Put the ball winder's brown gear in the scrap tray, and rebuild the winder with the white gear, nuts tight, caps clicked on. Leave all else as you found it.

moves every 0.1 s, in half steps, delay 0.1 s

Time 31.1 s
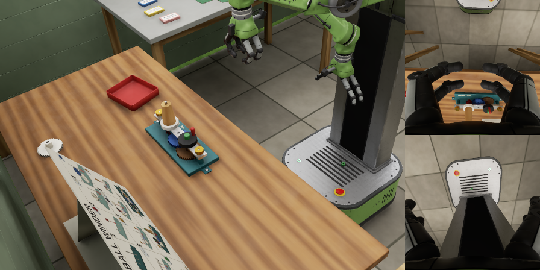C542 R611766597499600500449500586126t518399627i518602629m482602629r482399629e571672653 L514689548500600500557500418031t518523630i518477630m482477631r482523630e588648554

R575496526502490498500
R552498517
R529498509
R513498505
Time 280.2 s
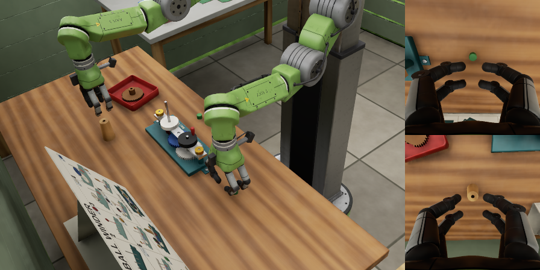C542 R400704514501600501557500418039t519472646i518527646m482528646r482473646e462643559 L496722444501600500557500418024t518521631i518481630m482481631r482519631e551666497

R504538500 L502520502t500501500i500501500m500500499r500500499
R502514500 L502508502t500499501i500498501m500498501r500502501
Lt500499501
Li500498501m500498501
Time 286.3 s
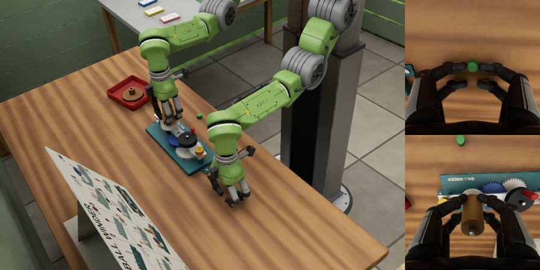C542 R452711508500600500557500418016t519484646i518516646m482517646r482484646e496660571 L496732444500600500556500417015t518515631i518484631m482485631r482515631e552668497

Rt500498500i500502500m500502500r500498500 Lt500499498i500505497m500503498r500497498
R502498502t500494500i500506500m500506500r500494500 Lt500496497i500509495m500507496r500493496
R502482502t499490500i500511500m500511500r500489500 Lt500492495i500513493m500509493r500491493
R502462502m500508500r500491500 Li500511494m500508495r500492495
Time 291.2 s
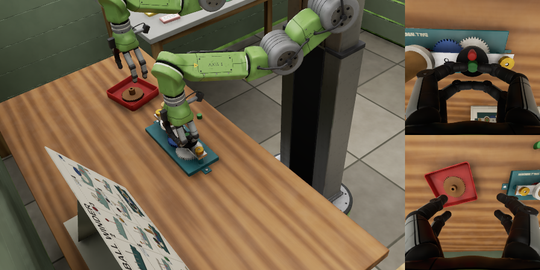C542 R421695553500600500557500418090t518447646i518553647m482553646r482447646e490649585 L463715484500600500556500417012t518514630i518486630m482494627r482505627e537660505

L502506502
L502510502
L504512502
L502514500
L502514500
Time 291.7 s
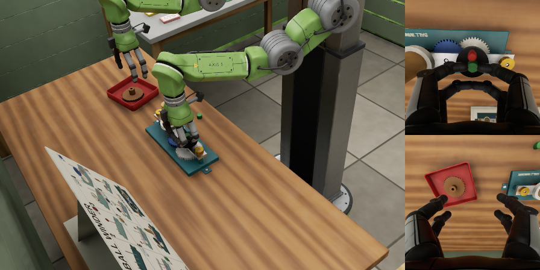C542 R422695553500600500557500418090t518447646i518553647m482553646r482447646e490649585 L463715485500600500556500417012t518514630i518486630m482494627r482505627e537660505

hold
hold
L502508500
L502502500
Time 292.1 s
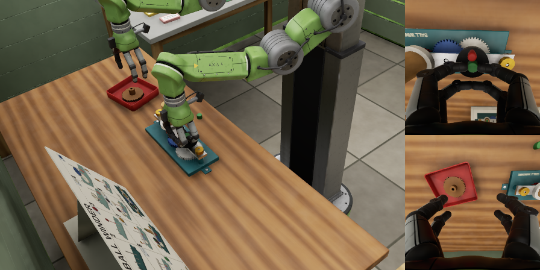C542 R422695553500600500557500418090t518447646i518553647m482553646r482447646e490649585 L463715485500600500556500417012t518514630i518486630m482494627r482505627e537660505

L502498500
L502496500
L502494500
hold
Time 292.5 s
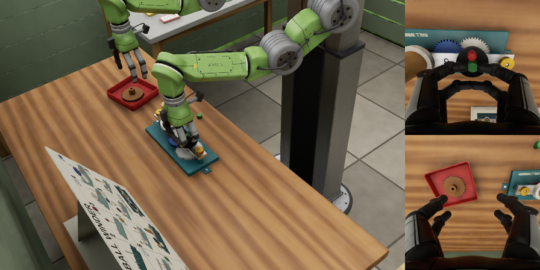C542 R421695553500600500557500418090t518447646i518553647m482553646r482447646e490649585 L463715485500600500556500417012t518513631i518486631m482494627r482505627e538660505

hold
L502498502t501483489i499526483m500518487r500482488
L502500502t500494496i500510495m500507496r500493496
Lt500501500i500500501m500501500r500499500
Lt500501500i500499500m500499500r500501500
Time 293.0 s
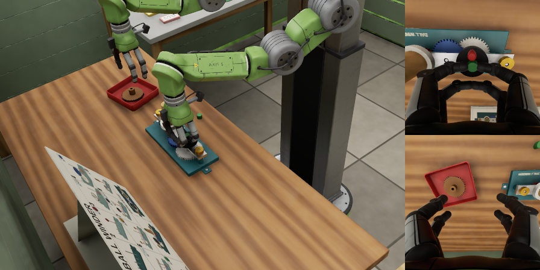C542 R421695553500600500557500418090t518447646i518553647m482553646r482447646e490649585 L463715484500600500556500417012t518514631i518486631m482494628r482505628e538660506

Lt500502500i500498500m500498500r500502500
Lt500502499i500498499m500498499r500502499
Lt500505499i500495499m500493500r500507500
L502500500t500505499i500494499m500491501r500510501
Lt500502500i500497500m500491502r500510502
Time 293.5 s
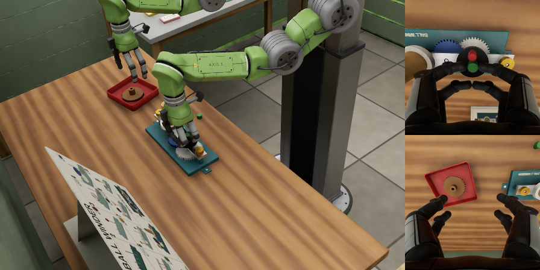C542 R421695553500600500557500418090t518447646i518553647m482553646r482447646e490649585 L463715485500600500556500417021t518519631i518482631m482489628r482510628e538660506

Li500501500m500494502r500507502
L502494500i500502500e496510498
L502470500t500499500r500502501
L502446500r500501501
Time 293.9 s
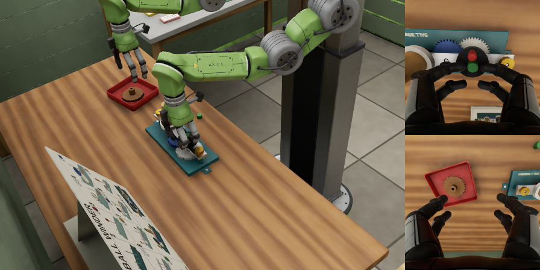C542 R421695553500600500557500418090t518447646i518553647m482553646r482447646e490649585 L463715485500600500557500418023t518520631i518481631m482482630r482518630e538661505

L502440500
L504456504
L512476515
L521492532
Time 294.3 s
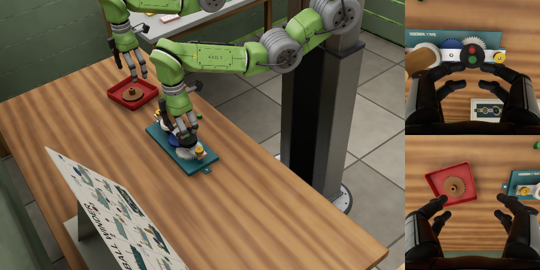C542 R421695553500600500557500418090t518447646i518553647m482553646r482447646e490649585 L464704485499600500556500417022t518519631i518481630m482482630r482519631e537658506

L536500561
L547500588
L545500606
L530498616
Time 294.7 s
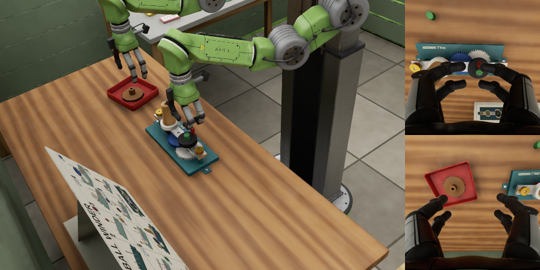C542 R421695553500600500557500418090t518447646i518553647m482553646r482447646e490649585 L471704498499600499557500418022t518519631i518481630m482482630r482519631e547659512

L508500620
L490502614
L485514590
L488530564
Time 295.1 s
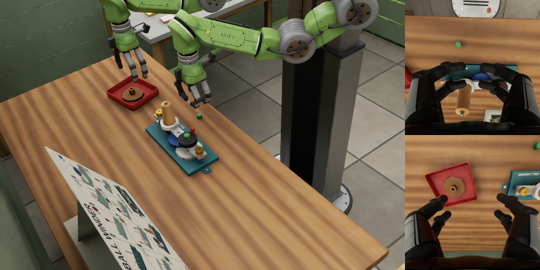C542 R422695553500600500557500418090t518447646i518553647m482553646r482447646e490649585 L472704522500600499556499417022t518519631i518481630m482482630r482519631e547658517

L496564535
L499586512
L504586500
L504566498
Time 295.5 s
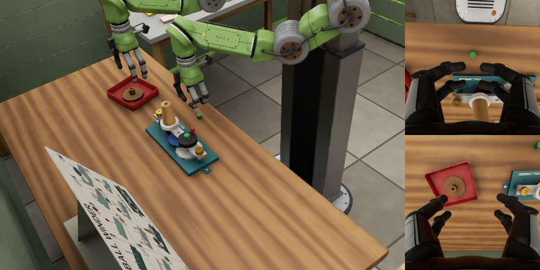C542 R421695553500600500557500418090t518447646i518553647m482553646r482447646e490649585 L471718528501600499556499417022t518519631i518481630m482482630r482519631e547662518

L502536498
L502514500
hold
hold
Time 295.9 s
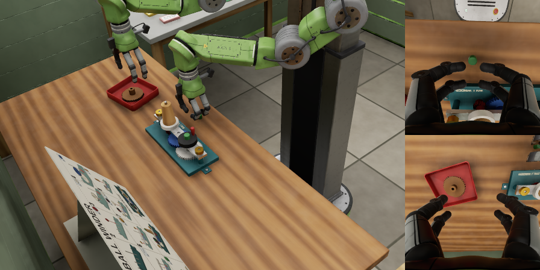C542 R421695553500600500557500418090t518447646i518553647m482553646r482447646e490649585 L471725528500600500556500417022t518519631i518481630m482482630r482519631e547664517

hold
L502504498
L500510498
L500522498
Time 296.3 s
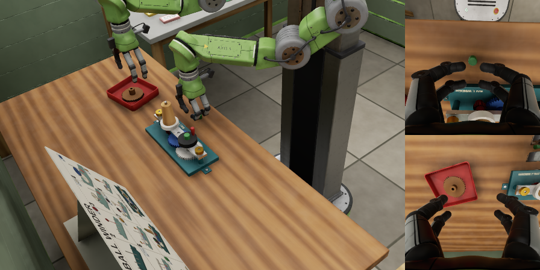C542 R421695553500600500557500418090t518447646i518553647m482553646r482447646e490649585 L471726527500600500556500417022t518519631i518481630m482482630r482519631e547664517

L502532500e498514500
L502530500e500514500
L502520500e500510500
L502510500
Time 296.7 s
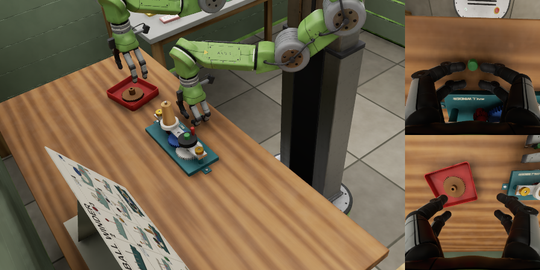C542 R421695553500600500557500418090t518447646i518553647m482553646r482447646e490650585 L470731527500600500556500417022t518519631i518481630m482482630r482519631e547666517

Lt500497500i500503500m500502500r500497500
Lt500495500i500505500m500504500r500495500
Lm500505500r500495500
Lt500496500i500505500m500505500r500495500
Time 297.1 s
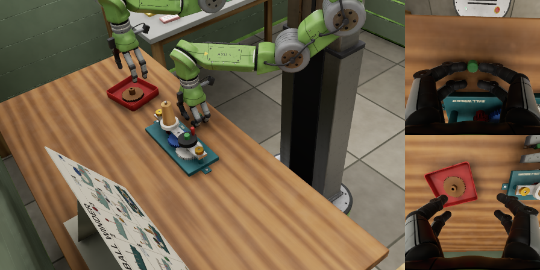C542 R421695553500600500557500418090t518447646i518553647m482553646r482447646e490650585 L470732527500600500556500417016t518516631i518484631m482484630r482516631e547667517

Lt500502500i500499500m500505500r500495500
Lt501500499i500502499m500501500r500498499
Lt501497497i500507496m500504497r500495497
Lt500493496i500512494m500508495r500492495
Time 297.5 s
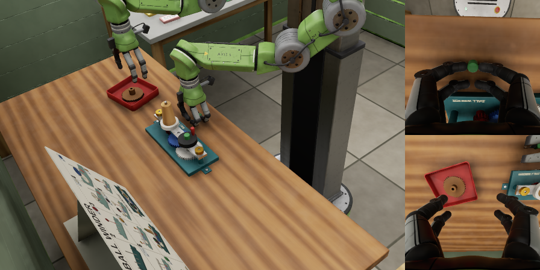C542 R421695553500600500557500418090t518447646i518553647m482553646r482447646e490650585 L470732527500600500556500417016t518516631i518484631m482488630r482512630e547667517

Lt500492495i500512493m500509494r500491494
Lt500491496i500513494m500508496r500492496
L502496500m500506498
L502482500
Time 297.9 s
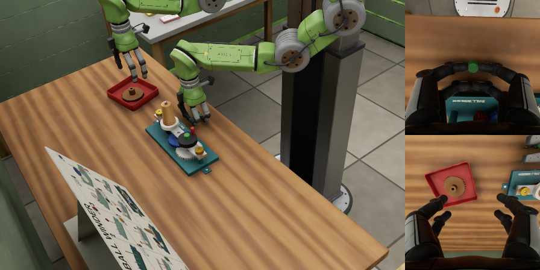C542 R421695553500600500557500418090t518447646i518553647m482553646r482447646e490650585 L470732527500600500556500417012t519515630i518486630m482494627r482506627e547667517

L502462500
L502428500
L502398500
L502380502
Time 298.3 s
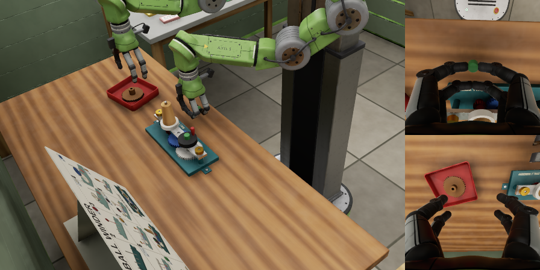C542 R421695553500600500557500418090t518447646i518553647m482553646r482447646e490650585 L470719527499600500556500417012t519515630i518486630m482494627r482506627e547663517

L502376500
L502386500
L500406498
L491440489
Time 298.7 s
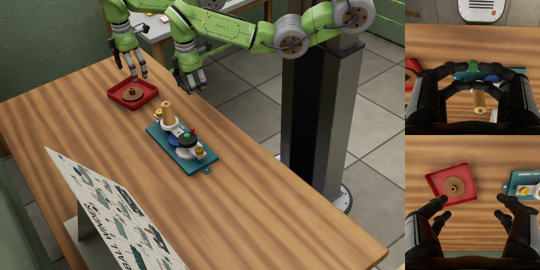C542 R421695553500600500557500418090t518447646i518553647m482553646r482447646e490650585 L470697527499600500556500417012t519515630i518486630m482494627r482506627e545653518

L475468472
L451488449
L431496431
L424498421
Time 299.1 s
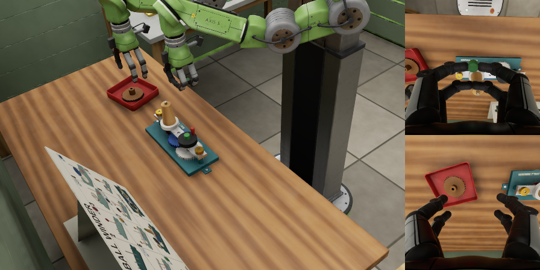C542 R421695553500600500557500418090t518447646i518553647m482553646r482447646e490650585 L461693518500600500556500417012t519515630i518486630m482494627r482506627e535649516

L428500425
L448500445
L470502467
L491502487i501513493
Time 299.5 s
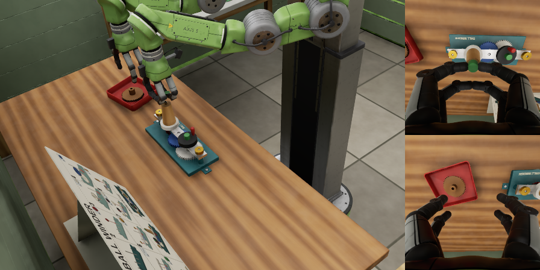C542 R421695553500600500557500418090t518447646i518553647m482553646r482447646e490650585 L449693507501600500556500417012t519515630i518486630m482494627r482506627e525647512

L500502496i501513493
L502504500i501513493
L502510500i501513493
L502516500i502513493
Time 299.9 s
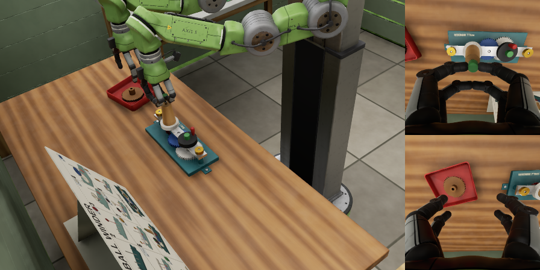C542 R422695553500600500557500418090t518447646i518553647m482553646r482447646e490650585 L449694506500600500556500417012t519515630i518486630m482494627r482506627e524648511

L502518500i502513493
L502512500i502513493
L504508502i502513493
Li502513493
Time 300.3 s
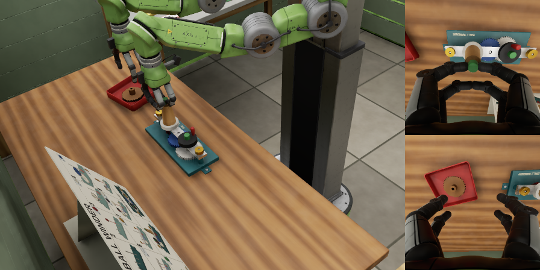C542 R421695553500600500557500418090t518447646i518553647m482553646r482447646e490650585 L449697506500600500556500417012t519515630i518486630m482494627r482506627e525649511

Li502513493e494512499
Li502513493
Li502513493
Lt499490495i502516491m500508495r500491495
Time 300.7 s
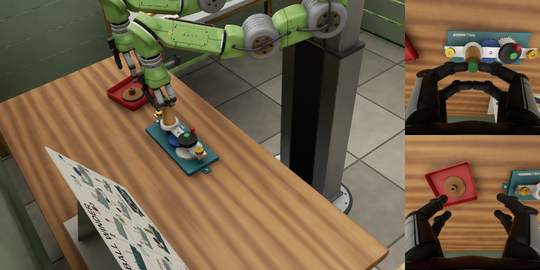C542 R421695553500600500557500418090t518447646i518553647m482553646r482447646e490650585 L449698506500600500557500417012t519515630i518486630m482494627r482506627e525650511

L502502500t499483490i502525483m500517488r500483488
L502504500t500480486i502529477m500521483r500478482
Li502530477r500479483
Lt501479486i502532476m500522483r500477482
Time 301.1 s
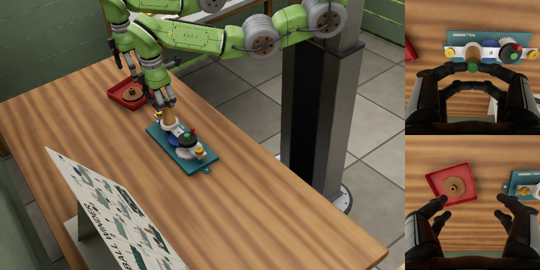C542 R421695553500600500557500418090t518447646i518553647m482553646r482447646e490650585 L449698506500600500556500417012t519514630i518486630m482495627r482505627e525650511

Lt499479486i502532476
Li502532476
Li502532475
L504502500i502531475m500523482
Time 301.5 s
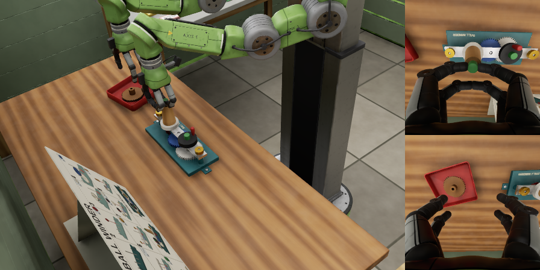C542 R421695553500600500557500418090t518447646i518553647m482553646r482447646e490650585 L449698506500600500556500417011t517514630i518486631m482494627r482505627e525650511

L502506500t502479486i502531476
L502510500i502531476
L502512500i502531476
L504512500t500479485i502532476
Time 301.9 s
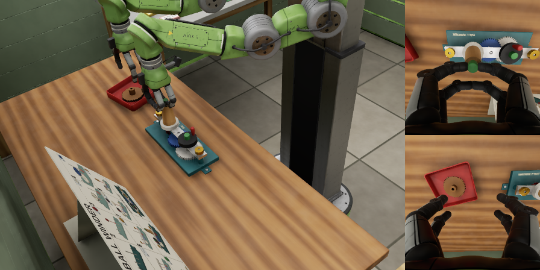C542 R422695553500600500557500418090t518447646i518553647m482553646r482447646e490650585 L449699506500600500556500417012t519514631i518486630m482495627r482505628e524650511

Li502532476
Li502532476
Li502532476
Li502532476
